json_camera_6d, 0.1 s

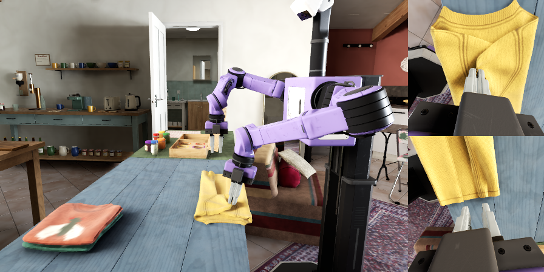R 54 59 1168, 0 98 19, -100 -2 8, 24. L 94 206 876, -21 96 20, -92 -26 30, 3. Base. Camera 1197, 0 -98 -19
{"right": {"position": [0.054, 0.059, 1.168], "rotation": [-0.082, 0.190, -0.978, -0.997, -0.020, 0.080], "gripper": 0.024}, "left": {"position": [0.094, 0.206, 0.876], "rotation": [-0.339, 0.122, -0.933, -0.918, -0.260, 0.299], "gripper": 0.003}, "base": [0.000, 0.000, 0.000]}

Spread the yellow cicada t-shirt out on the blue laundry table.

{"right": {"position": [0.054, 0.059, 1.168], "rotation": [-0.082, 0.190, -0.978, -0.997, -0.019, 0.080], "gripper": 0.024}, "left": {"position": [0.085, 0.203, 0.879], "rotation": [-0.339, 0.121, -0.933, -0.918, -0.260, 0.300], "gripper": 0.004}, "base": [0.000, 0.000, 0.000]}
